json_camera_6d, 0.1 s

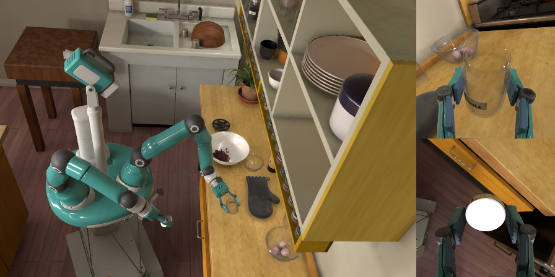R -188 355 1636, 53 50 68, 64 28 -71, 54. L 118 331 1825, 52 71 -48, -85 48 -22, 53. Camera 1585, 10 -72 -69
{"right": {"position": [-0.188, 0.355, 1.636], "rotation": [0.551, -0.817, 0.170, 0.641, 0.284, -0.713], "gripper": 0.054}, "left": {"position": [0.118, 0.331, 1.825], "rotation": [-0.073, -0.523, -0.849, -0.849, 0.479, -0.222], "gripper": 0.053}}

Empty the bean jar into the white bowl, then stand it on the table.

{"right": {"position": [-0.188, 0.355, 1.636], "rotation": [0.550, -0.817, 0.170, 0.642, 0.284, -0.712], "gripper": 0.045}, "left": {"position": [0.114, 0.376, 1.816], "rotation": [0.130, -0.577, -0.806, -0.857, 0.344, -0.385], "gripper": 0.044}}
